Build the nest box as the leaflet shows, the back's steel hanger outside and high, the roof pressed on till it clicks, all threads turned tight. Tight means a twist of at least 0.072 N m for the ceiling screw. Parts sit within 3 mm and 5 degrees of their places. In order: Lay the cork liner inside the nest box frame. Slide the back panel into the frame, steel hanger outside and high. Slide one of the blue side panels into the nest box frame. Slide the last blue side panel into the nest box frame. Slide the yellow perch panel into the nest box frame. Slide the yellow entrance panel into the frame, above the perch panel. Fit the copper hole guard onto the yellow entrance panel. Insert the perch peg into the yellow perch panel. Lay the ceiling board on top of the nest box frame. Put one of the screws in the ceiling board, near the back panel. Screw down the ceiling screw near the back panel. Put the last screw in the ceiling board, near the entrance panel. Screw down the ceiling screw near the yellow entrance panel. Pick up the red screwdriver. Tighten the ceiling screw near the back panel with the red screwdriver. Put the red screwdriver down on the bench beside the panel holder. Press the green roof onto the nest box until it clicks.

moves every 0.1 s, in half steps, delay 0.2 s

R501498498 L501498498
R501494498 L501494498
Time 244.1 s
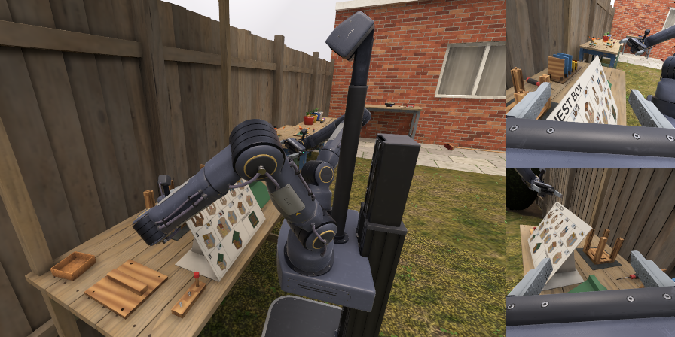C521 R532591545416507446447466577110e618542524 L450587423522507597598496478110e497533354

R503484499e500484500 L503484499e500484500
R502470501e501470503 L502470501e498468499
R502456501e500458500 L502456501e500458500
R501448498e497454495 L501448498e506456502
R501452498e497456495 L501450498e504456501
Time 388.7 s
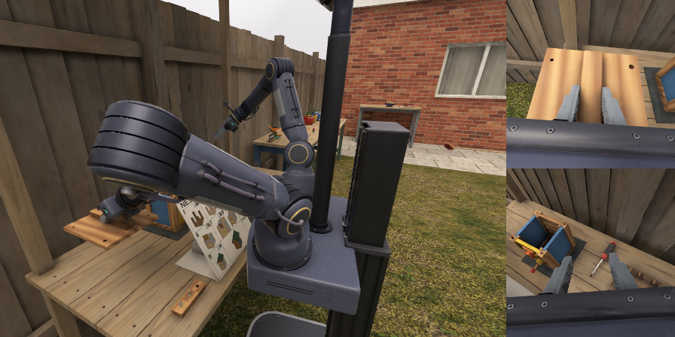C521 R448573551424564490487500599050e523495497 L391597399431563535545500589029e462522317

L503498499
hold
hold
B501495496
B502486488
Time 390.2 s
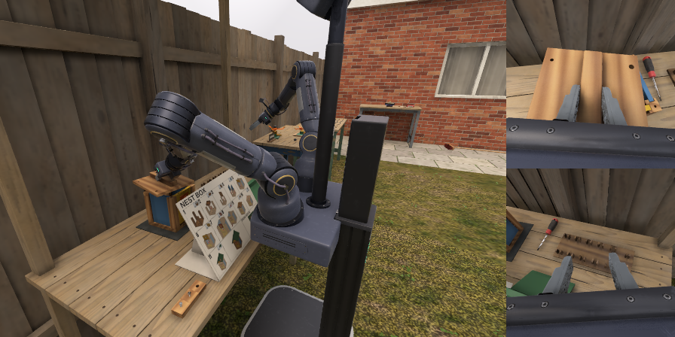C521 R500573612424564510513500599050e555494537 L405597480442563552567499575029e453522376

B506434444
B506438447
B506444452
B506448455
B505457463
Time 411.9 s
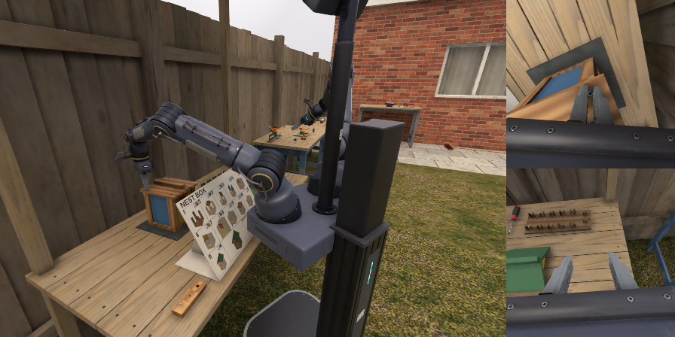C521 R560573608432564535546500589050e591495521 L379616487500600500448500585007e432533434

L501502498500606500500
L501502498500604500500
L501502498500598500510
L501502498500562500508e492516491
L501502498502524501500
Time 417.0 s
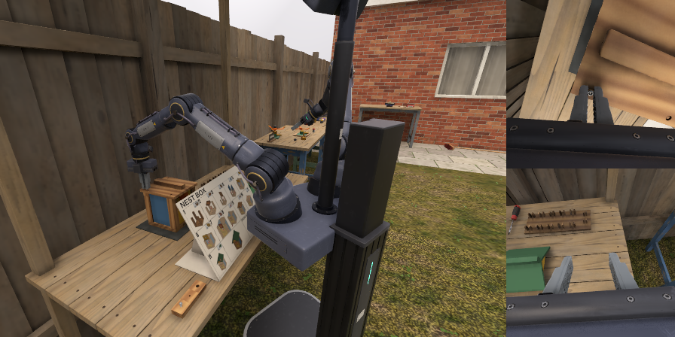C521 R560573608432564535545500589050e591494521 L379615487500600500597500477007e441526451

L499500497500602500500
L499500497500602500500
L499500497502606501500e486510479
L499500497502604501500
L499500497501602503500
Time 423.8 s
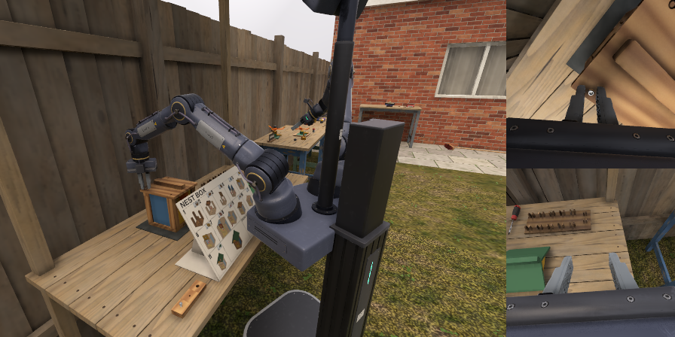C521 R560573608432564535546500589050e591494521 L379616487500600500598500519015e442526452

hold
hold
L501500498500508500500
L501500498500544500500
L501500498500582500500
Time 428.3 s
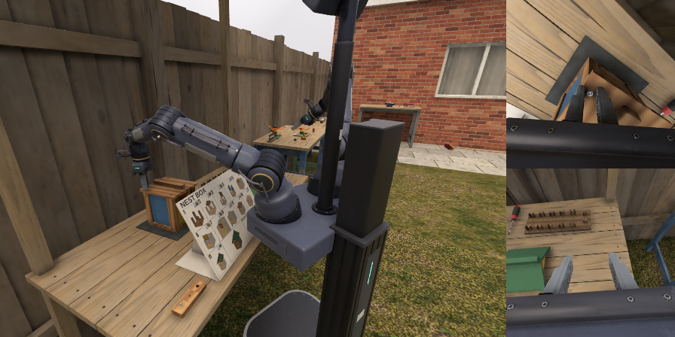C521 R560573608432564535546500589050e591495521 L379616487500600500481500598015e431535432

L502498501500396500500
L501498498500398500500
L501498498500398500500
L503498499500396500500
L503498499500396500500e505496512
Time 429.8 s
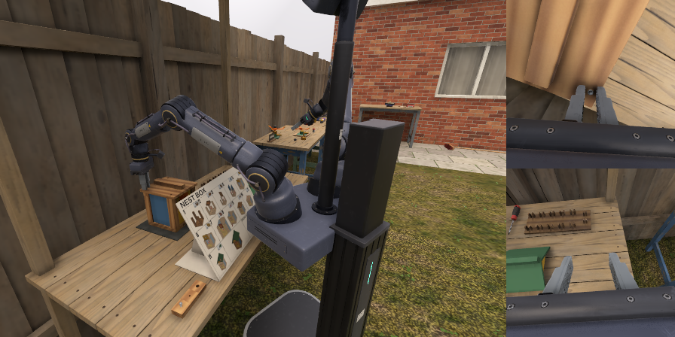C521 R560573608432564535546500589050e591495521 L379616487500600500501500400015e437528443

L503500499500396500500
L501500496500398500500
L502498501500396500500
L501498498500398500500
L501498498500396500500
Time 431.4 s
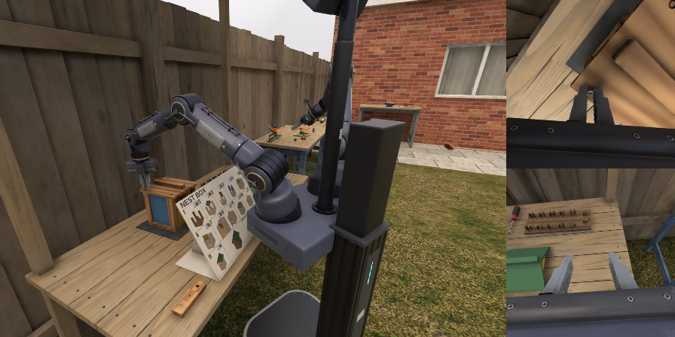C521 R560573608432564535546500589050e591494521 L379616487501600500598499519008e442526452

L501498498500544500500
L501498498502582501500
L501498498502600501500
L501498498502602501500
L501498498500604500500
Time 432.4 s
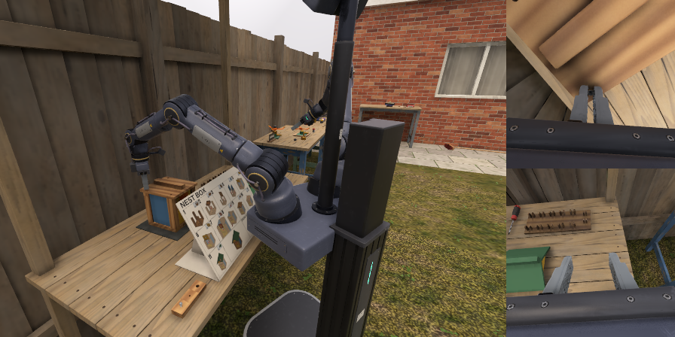C521 R560573608432564535545500589050e591494521 L379616487501600500535500406007e438527445

L501498498502604501500
L501498498502602501500
L501498498499604502500
L501498498499604502500
L501498498500604500500e487514481
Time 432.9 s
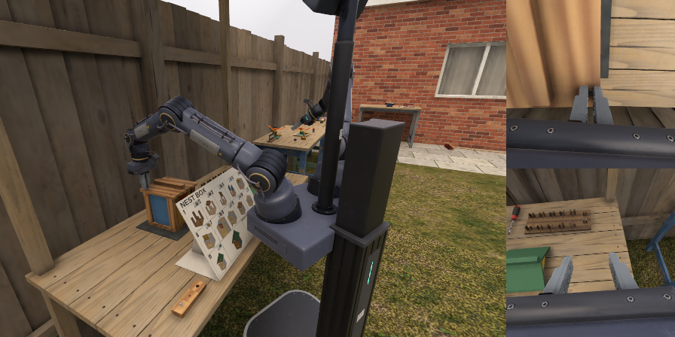C521 R560573608432564535546500589050e591494521 L379616487501600500441501419007e436529441

L501498498502602501500
L501498498502602501500
L501498498500604500500
L501498498500602500500
L501498498500604500500
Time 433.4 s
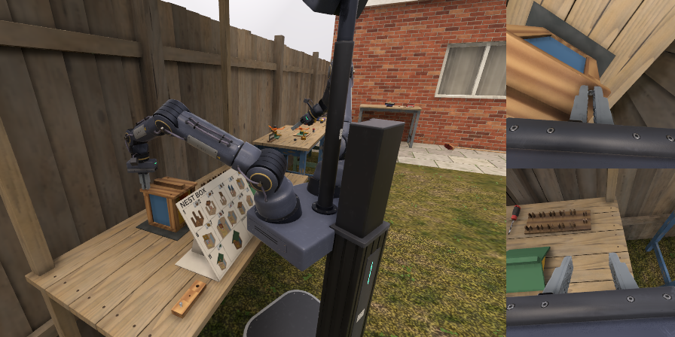C521 R560573608432564535545500589050e591494521 L379616487500600500400500505007e433531437

L501498498502604501500
L501498498502606501500
L501498498499604502500
L501498498499602502500
L501498498502602501500
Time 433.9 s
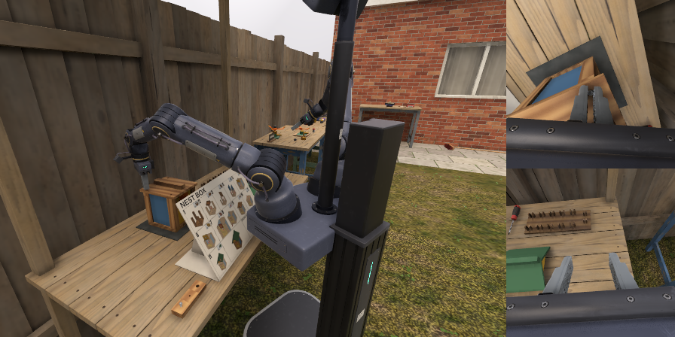C521 R560573608432564535545500589050e591494521 L379616487501600500450500586007e432534434

L501498498502604501500e490518486
L501498498500602500500
L501498498500596500510
L501498498502558501508
L501498498502522501500
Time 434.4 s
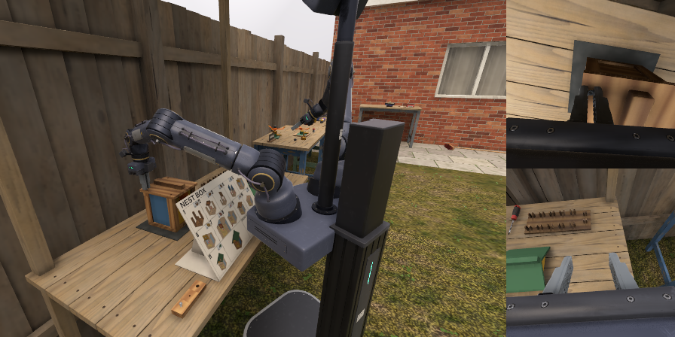C521 R560573608432564535545500589050e591494521 L379616487500600500543500590007e430537431

hold
hold
hold
hold
hold
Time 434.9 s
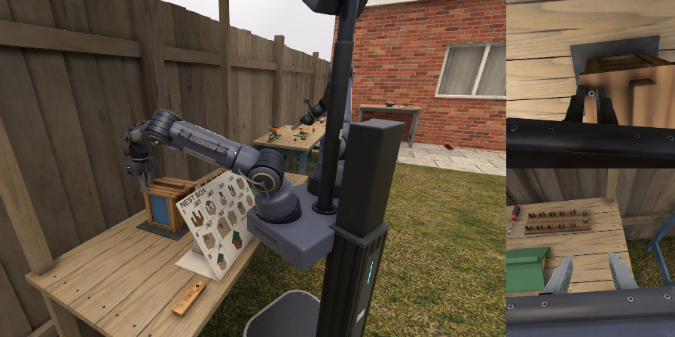C521 R560573608432564535545500589050e591494521 L379616487500600501558499581015e429538430

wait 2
L502500501
hold
L503498499
hold
L503498499
L503498499500492500500
L503498499500456500500
L501498498500418500500
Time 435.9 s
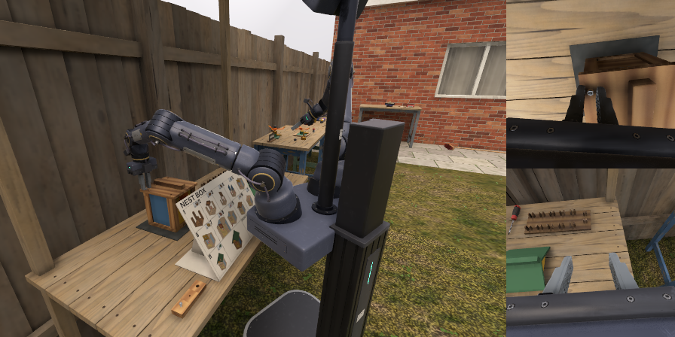C521 R560573608432564535546500589050e591494521 L379616487500600501558499581015e429538430

L501498498500402500500
L501498498500396500500
L503498499498396499500
L503498499498394499500e505496512
L501498498500394500500
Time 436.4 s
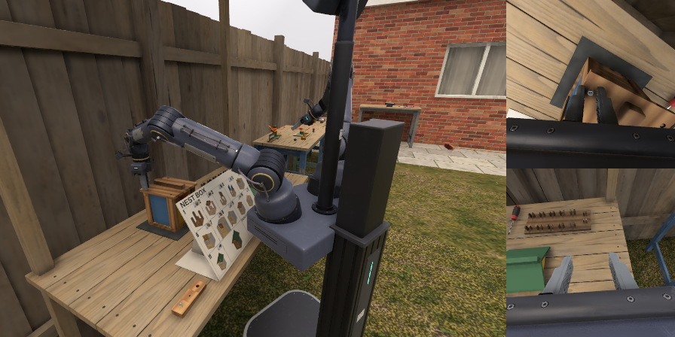C521 R560573608432564535546500589050e591494521 L379616487500600501491499600015e431535432

L501498498500398500500
L503498499500396500500
L503498499500396500500
L503498499500398500500
L501498498500396500500
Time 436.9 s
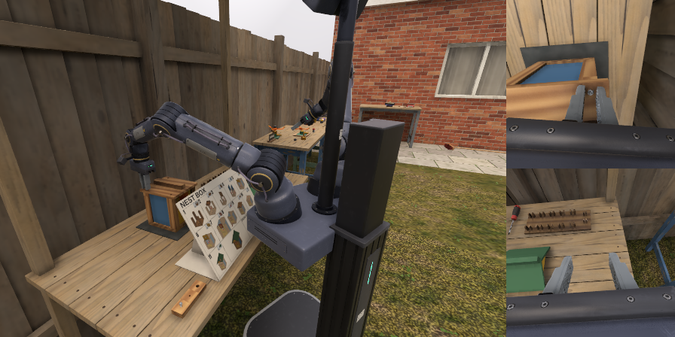C521 R560573608432564535546500589050e591494521 L379616487500600500411500546015e432532435

L501498498500396500500
L501498498500394500500
L502498501500396500500
L503500499500400500500e505498512
L503500499500398500500
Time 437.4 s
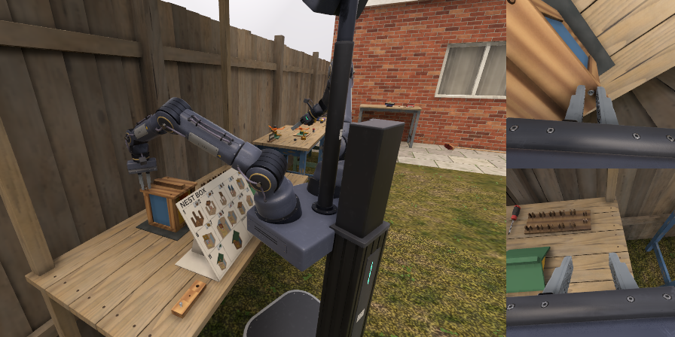C521 R560573608432564535546500589050e591494521 L379616487500600500413500451015e435529439

L501498498501396498500
L501496498500396500500
L503500497500396500500
L503498499500396500500
L501498498500398500500
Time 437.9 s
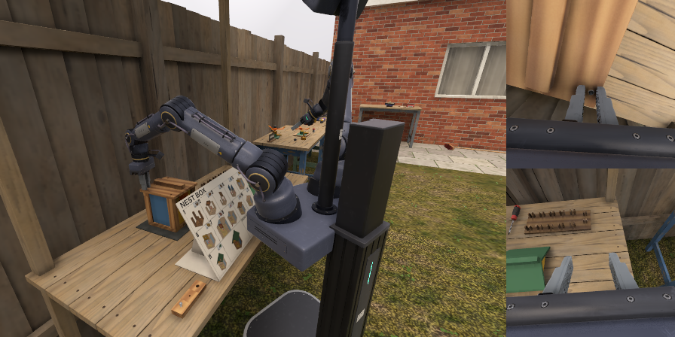C521 R560573608432564535546500589050e591494521 L379616487500600500491500400015e437528443

L500498500500396500500
L501500498500396500500
L503498499500396500500
L503498499500396500500e506500513
L503498499500396500500
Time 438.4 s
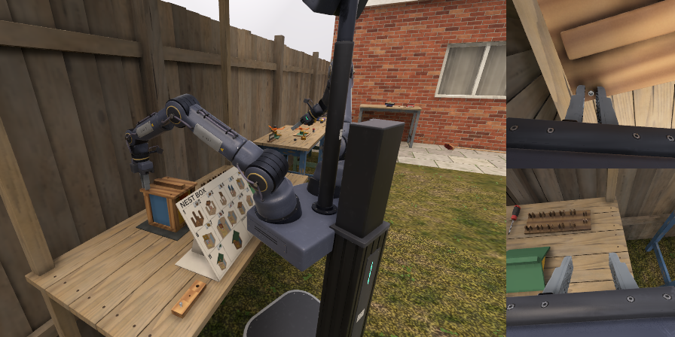C521 R560573608432564535546500589050e591494521 L379616487500600500578500438015e440526448

L501500498500406500500
L503500499500440500500
L501498498500478500500
hold
L501498498500500500485
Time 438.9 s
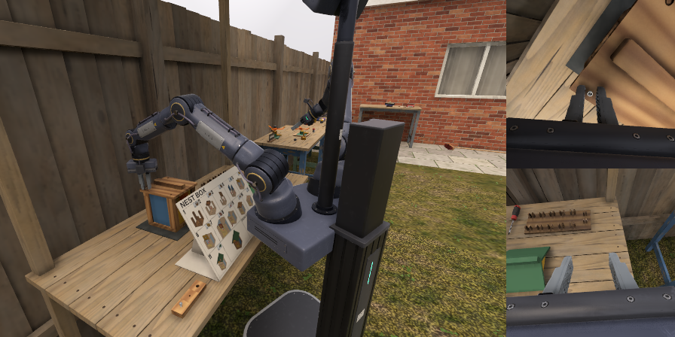C521 R560573608432564535546500589050e591495521 L379616487500600500598500518015e442526452

hold
hold
L503498499
L503498499500508500500
L503498499500544500500
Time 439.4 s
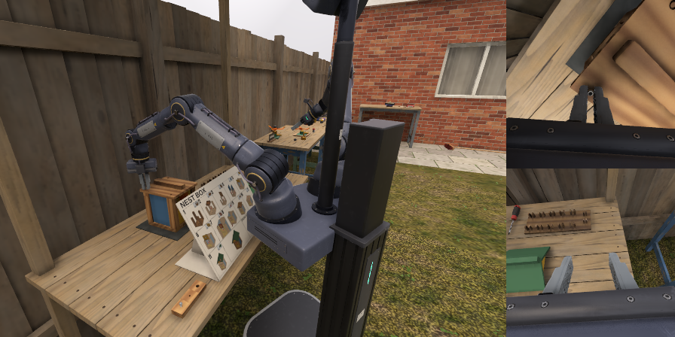C521 R560573608432564535546500589050e591495521 L379616487500600500598500519008e442526452

L503498499502584501500
L503498499502602501500
L503498499500602500500
L503498499500604500500
L503498499500604500500
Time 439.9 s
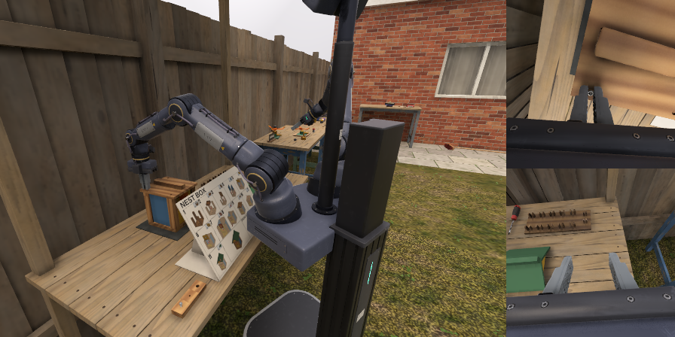C521 R560573608432564535545500589050e591495521 L379616487500600500595500467007e441526449

L501498498500602500500
L501498498500604500500
L501498498500606500500
L501498498500606500500
L500498500500604500500e485512480
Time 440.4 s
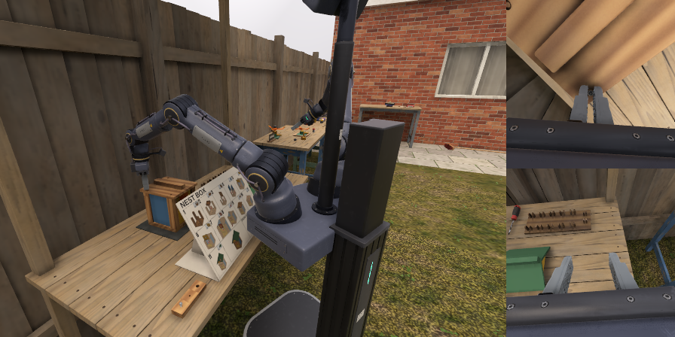C521 R560573608432564535545500589050e591495521 L379616487500600500526500403007e438527445

L502498501502602501500
L502498501503602499500
L502498501500604500500
L502498501500604500500
L502498501502606501500
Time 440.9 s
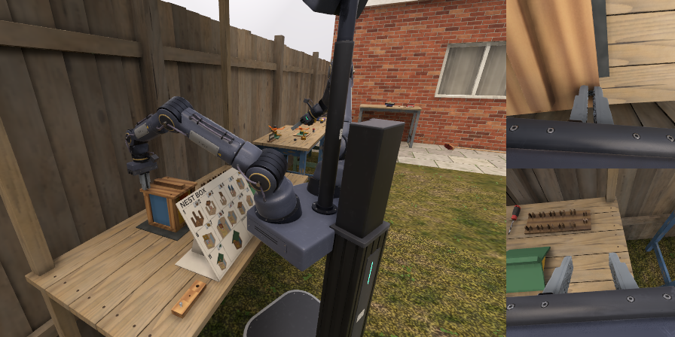C521 R560573608432564535545500589050e591494521 L379616487500600500433500425007e435529440

L502498501502602501500
L502498501500604500500
L502498501500604500500
L502498501502602501500
L502498501502604501500
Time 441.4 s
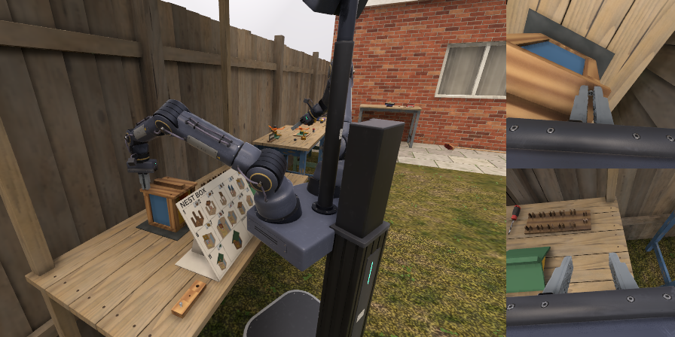C521 R560573608432564535545500589050e591494521 L379616487500600500401500515007e433531436

L502498501500606500500
L502498501500604500500e490518486
L503498499500604500500
L503498499503604499500
L503498499501604498500
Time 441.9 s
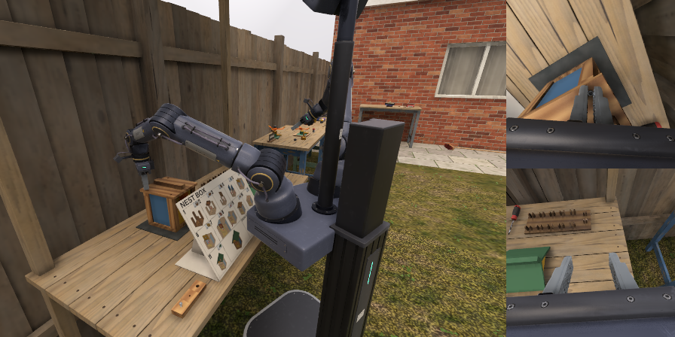C521 R560573608432564535545500589050e591494521 L379616487500600500458500591007e431534433

L503498499500604500500
L503498499502596501510
L503498499502562501508
hold
L503498499500502500500
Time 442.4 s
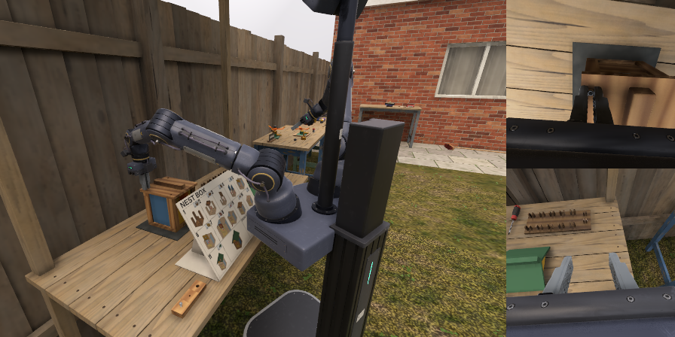C521 R560573608432564535546500589050e591494521 L379616487500600500551500586007e429537430

hold
hold
hold
hold
L503500499500456500500
L503500499500412500500
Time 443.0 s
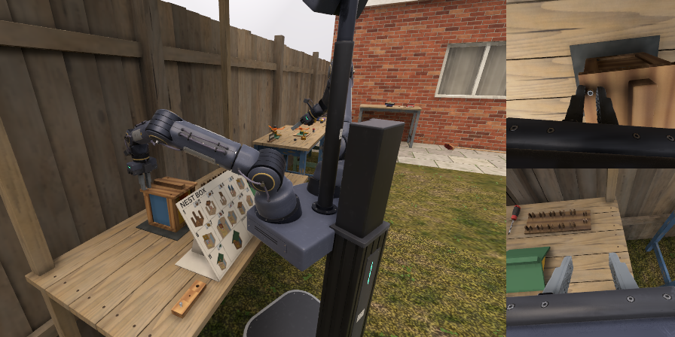C521 R560573608432564535546500589050e591494521 L379616487500600500558500581015e429537430

L503498499500396500500
L501496498500398500500e503496509
L501496498500398500500
L501498498500398500500
L503498499500396500500
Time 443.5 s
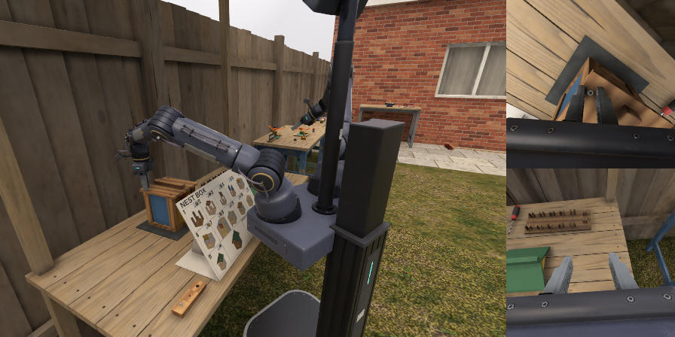C521 R560573608432564535546500589050e591494521 L379616487500600500481500598015e430535432

L503500499500394500500
L503498499500394500500
L501498498500398500500
L501498498500396500500
L501498498500398500500
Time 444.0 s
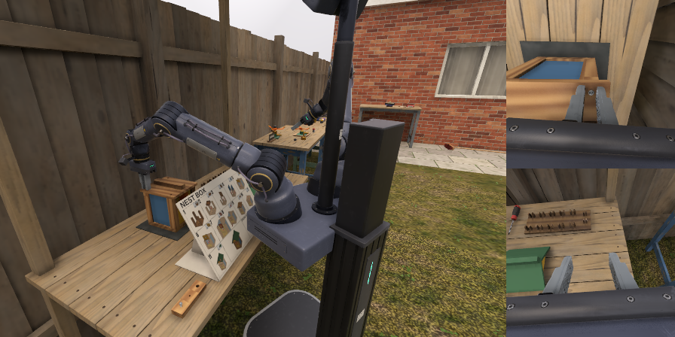C521 R560573608432564535546500589050e591494521 L379616487500600500407500538015e433532435

L503498499500396500500e503498511
L503498499500394500500
L501498498501398498500
L501498498501398498500
L503500499500396500500
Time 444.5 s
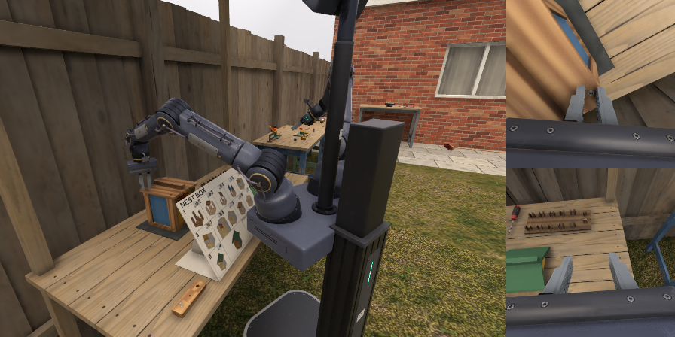C521 R560573608432564535546500589050e591494521 L379616487500600500418500443015e434530438

L502498501500396500500
L503498499500396500500
L503498499500396500500
L501498498500396500500
L501498498500396500500
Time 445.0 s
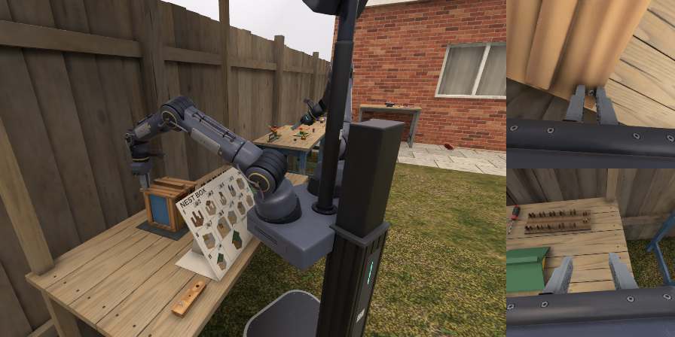C521 R560573608432564535546500589050e591494521 L379616487500600500501500400015e437528443

L503500499500398500500
L503500499500396500500
L501498498500396500500
L501498498500398500500e505502512
L501498498500398500500
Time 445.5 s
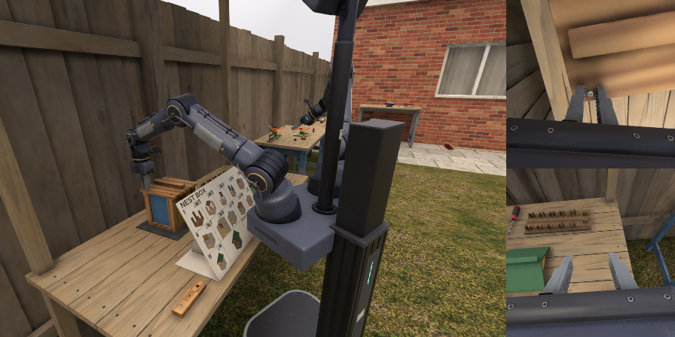C521 R560573608432564535546500589050e591494521 L379616487500600500585500447015e440526448

L501498498500404500500
L503498499500442500500
L503498499500478500500
hold
L501498498500502500485
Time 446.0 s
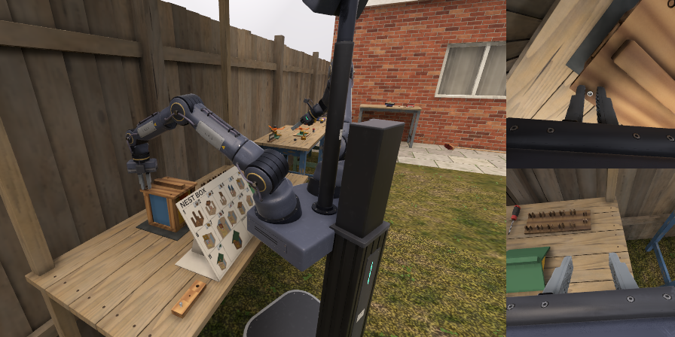C521 R560573608432564535546500589050e591495521 L379616487500600500598500519015e442526451

hold
hold
hold
hold
hold
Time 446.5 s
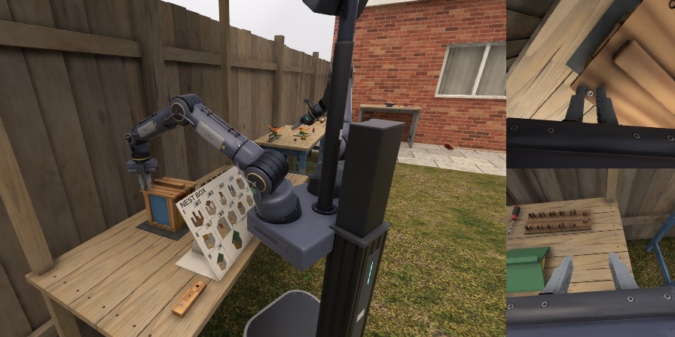C521 R560573608432564535546500589050e591495521 L379616487500600500598500519009e442526452

L503500499500506500500
L503500499500542500500
L503500499502582501500
L503500499502602501500
L503500499500604500500
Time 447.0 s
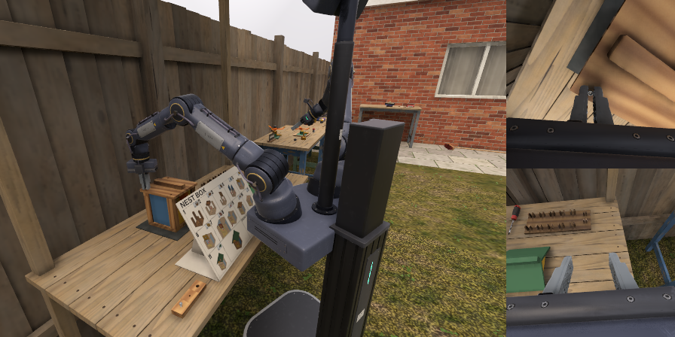C521 R560573608432564535545500589050e591495521 L379616487500600500600500497007e441526451

L503500499500604500500
L501500498500602500500
L501500498500604500500
L501500498500602500500
L501500498500604500500
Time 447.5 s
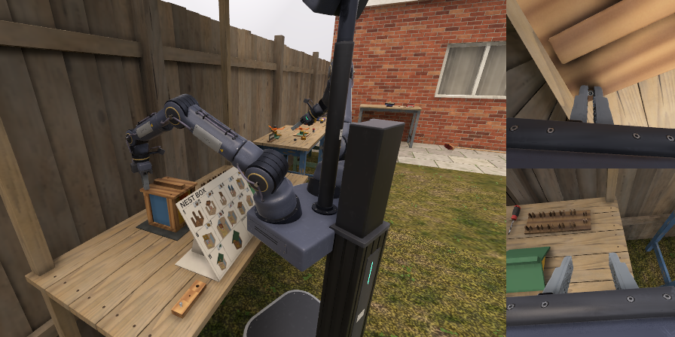C521 R560573608432564535545500589050e591495521 L379616487500600500552500415007e439527446

L501500498500604500500
L501500498500602500500
L500500500500604500500e487512481
L500500500500602500500
L502500501500604500500
